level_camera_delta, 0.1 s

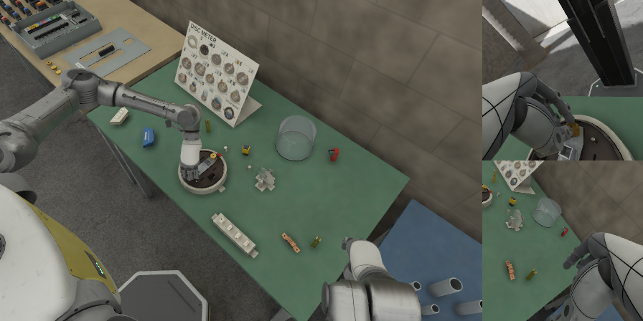R 251 732 168, 0 100 0, 23 0 97, 54, tips 11 2 134, 16 99 135, 7 47 80, -11 43 71. L -187 970 559, 0 100 -8, 2 8 100, 0, tips 17 -42 131, 28 -59 134, 6 -51 130, -11 -58 131. Base. Camera 1044, 0 84 54, 100 -1 0

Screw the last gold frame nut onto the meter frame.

R501501502500500500501t500500500i500500500m500500500r500500499 L499514501502519499500t504469483i493518492m500500499r500500500 B500500500
